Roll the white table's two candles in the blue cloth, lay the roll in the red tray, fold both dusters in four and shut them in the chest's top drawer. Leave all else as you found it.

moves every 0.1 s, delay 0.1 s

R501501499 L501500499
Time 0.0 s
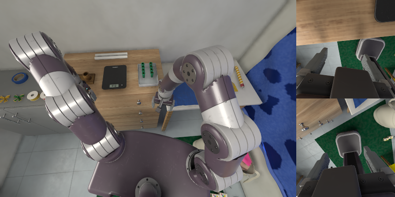C560 R520670332500600501598500479094e533553299 L403670347500600499598499479094e426556316 E512560

E490497
E465488
E431476
E400465
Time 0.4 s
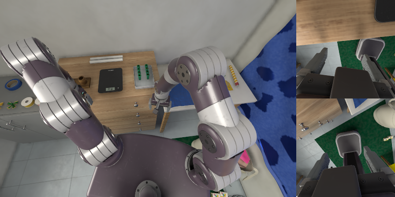C558 R512671333500600501599500486094e528554301 L394671339501600499599499486094e420557309 E508558

E382458
E380458
E397464
E430476
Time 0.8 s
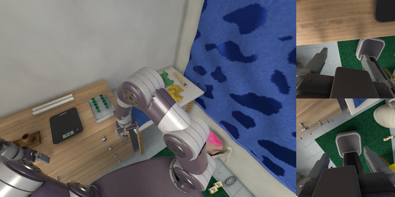C547 R459675323499600500592500538094e488558303 L354675268501600500592499539094e391560256 E477548

hold
hold
hold
hold
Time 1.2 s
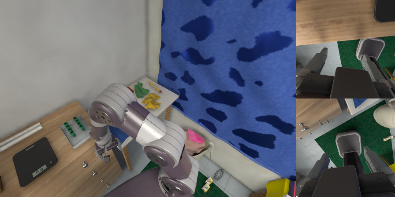C545 R447676316499600500587500550094e478559300 L350676249501600500587499550094e389561241 E470545

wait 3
E489502
E464507
E430514
E397520
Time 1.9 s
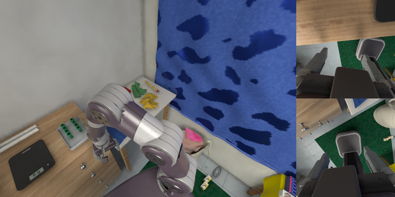C546 R440675312499600500582500557094e473558299 L348675237501600500582499557094e388561232 E465546

E375525
E368526
E378525
E403519
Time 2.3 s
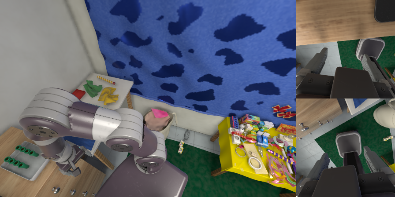C551 R406673273499600500544500590094e441556278 L363673163501600500544499590094e400559178 E436552

E438512
hold
hold
hold
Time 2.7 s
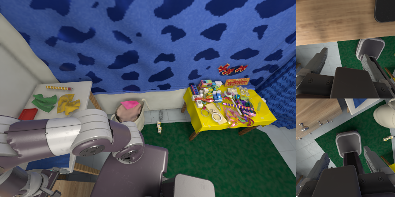C554 R398672248499600500519500598094e430555262 L385672131501600501518499598094e417558155 E421555

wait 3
E501500
E509500
E525499
E548497
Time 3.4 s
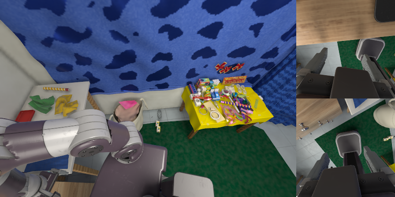C555 R398672248499600500519500598094e430555262 L385672131501600501519499598094e416558155 E421555

E572495
E597493
E620492
E639491
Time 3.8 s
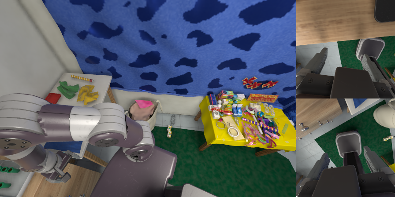C554 R406672273499600500543500590094e440555278 L364672162501600500543499590094e400558178 E435554

E655490
E667489
E677488
E682488
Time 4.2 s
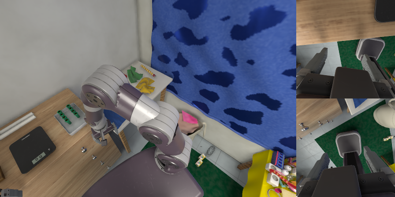C551 R450673319499600500588500547094e481556303 L350673255501600500588499547094e389559246 E472552

E682488
E678488
E670489
E658489
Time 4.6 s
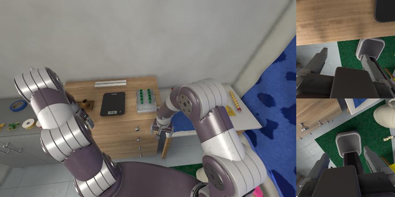C548 R528674327500600501596500471094e538557293 L412674351500600499596499472094e433560318 E517549

E642490
E623492
E601494
E577495
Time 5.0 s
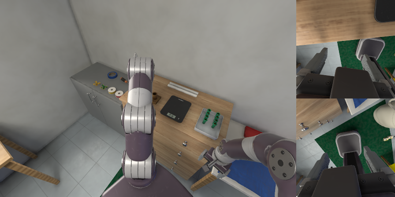C546 R585675284500600501555500416094e571558252 L512675378500600499555499416094e507561338 E557546

E551496
hold
hold
hold
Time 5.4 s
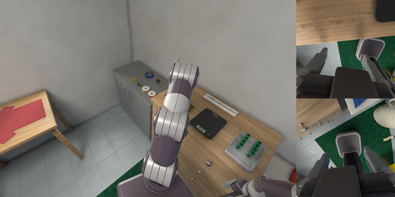C545 R595676265500600501535500406094e574559236 L544676371500600499536499407094e530561334 E569545

hold
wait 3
E495501
E475504
E445508
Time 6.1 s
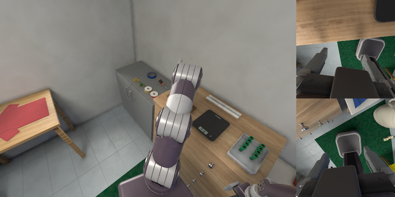C545 R595676264500600500535500406094e574559236 L544676371500600499535499406094e530561334 E569545

E411513
E382517
E361520
E350521
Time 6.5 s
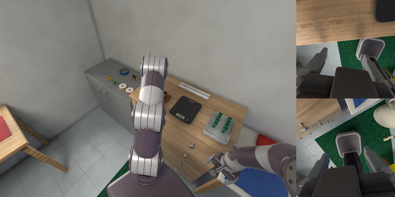C548 R574674298500600501567500426094e566558264 L488674378500600499568499426094e489560339 E548548

E351521
E364520
E389516
E421511
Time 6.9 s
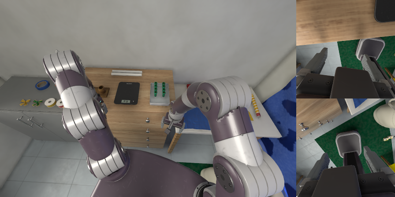C553 R526673328500600501596500473094e537556295 L410673351500600499596499473094e432559318 E516553

hold
hold
hold
hold
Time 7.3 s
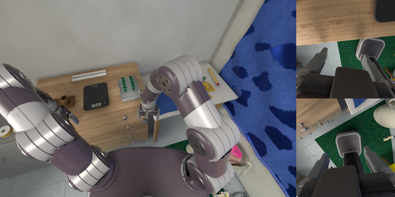C555 R498672333500600501600500500094e518555303 L381672323501600499600499500094e410558297 E500555

hold
hold
hold
R518498509500499500500
R536497519500498500500
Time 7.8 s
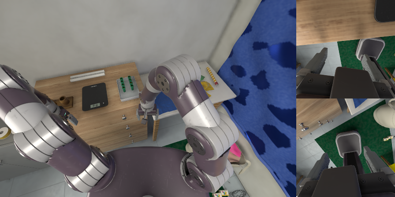C555 R499672333500600501600500500094e518555303 L380672323501600499600499500094e410558297 E500555

R544496521500497500500
R546496519500497500500
R547496516500497500500
R547496513501497500500
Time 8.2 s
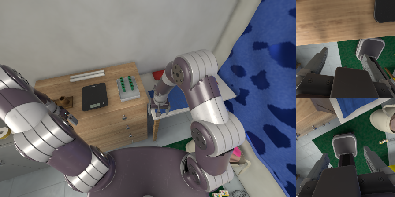C555 R519670343499600500600501505094e531554308 L380672323501600499600499500094e410558296 E500555

R548496511501497499500
R548496508500497499500
R549496506
R550496503500498499500
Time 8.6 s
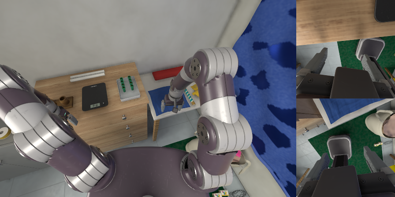C555 R539668347499600500600501509094e543552309 L380672323501600499600499500094e410558297 E500555

R550498500501497499500
R550500497501497499500
R550501494500497499500
R549501491500497499500
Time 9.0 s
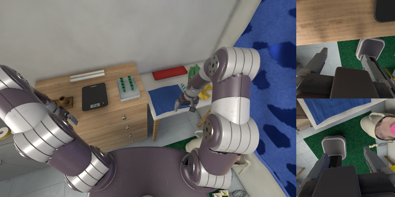C555 R560667346499600501599501513094e555552308 L380672323501600500600499500094e410558297 E500555

R548501488500497500500
R548501485500497500500
R548501483500497499500
R546501480500497499500
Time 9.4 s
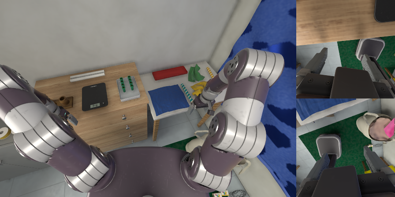C555 R580667340499600501599501517094e566552305 L380672323501600499600499500094e409558297 E500555

R544501477500498499500
R543501475500498499500
R541501472500497499500
R540501469499497499500
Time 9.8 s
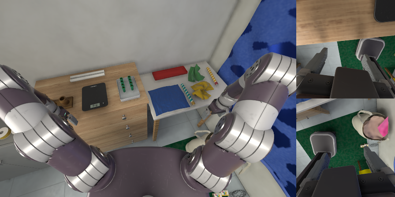C555 R598667330499600501598501521094e576552299 L380672323501600499600499500094e409558297 E500555

R538501468499497499500
R536501466500497499500
R534501463500497499500 L500501499
R531501462
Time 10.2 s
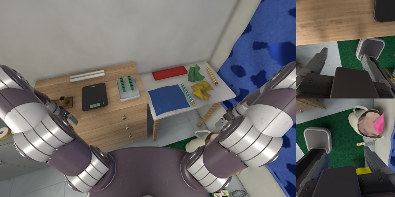C555 R612667318499600501597500525094e583552293 L380672323501600499600499500094e409558297 E500555

R529501460499498500500
R526501458499497500500
R524501457500497499500
R521501459500497499500
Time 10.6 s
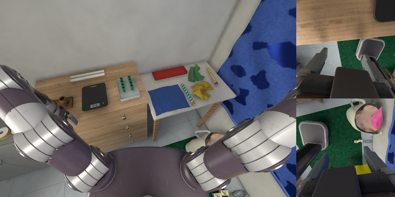C555 R623667301499600501596501528094e590553284 L380672323501600499600499500094e409558297 E500555

R512501473
R504501489
hold
hold
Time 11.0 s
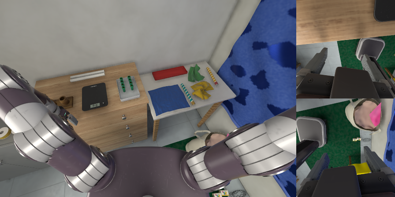C555 R628667292500600501595500530094e593553278 L380672323501600500600499500094e409558297 E500555

hold
hold
R500502499
R500502499
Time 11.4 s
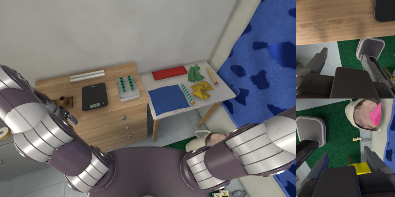C555 R628667292500600500595500530094e593553278 L380672323501600500600499500094e409558297 E500555

hold
R500501499
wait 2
E492499
E469496
E441492
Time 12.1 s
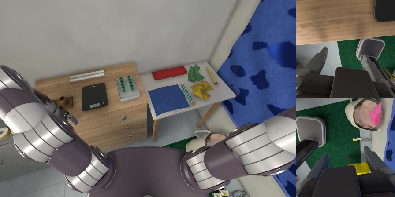C555 R627667294500600500595500532094e592553279 L378672321501600500600499502094e408558295 E499555

E425489
E430489
E454493
hold
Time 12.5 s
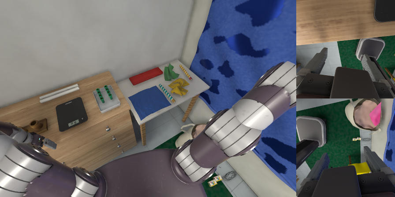C552 R604668327500600500582500557094e574554303 L358673283501600500595499530094e393559267 E483552

hold
hold
hold
hold
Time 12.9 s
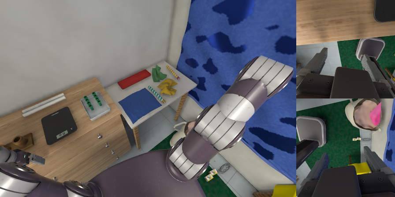C552 R599668332500600500579500561094e571554306 L355673276501600500594499534094e392559261 E480552

hold
B501499501
B504494504
B511486509
B518476515
B524468521
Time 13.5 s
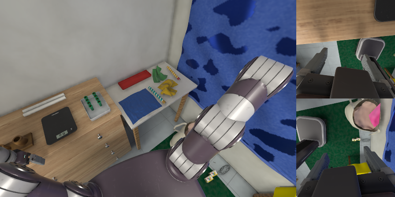C552 R599668333500600501579500561094e572554308 L356673277501600500594499534094e393559263 E480552

B530461526
B535455530
B538452532
B541449534
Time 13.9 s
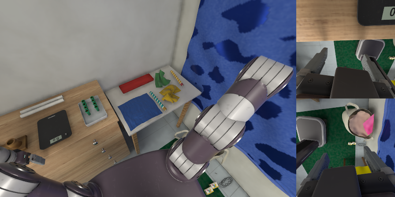C552 R599668332500600500579500561094e571554307 L355673276501600500594499534094e392559262 E480552

B542448535
R500501500 B542447535
B540450533
B537453531
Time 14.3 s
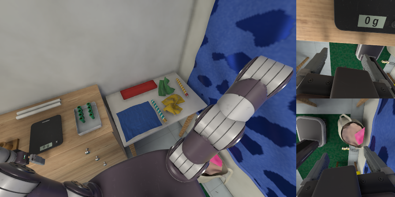C552 R599669332500600500579500561094e571554310 L355673276501600500594500534094e393559263 E480552

B532458528
B527464524
B522472519
B515481513
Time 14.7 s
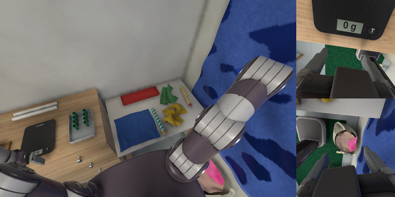C552 R599669332500600500579500561094e571554308 L355673276501600500594500535094e392559262 E480552

B508490507
hold
hold
hold
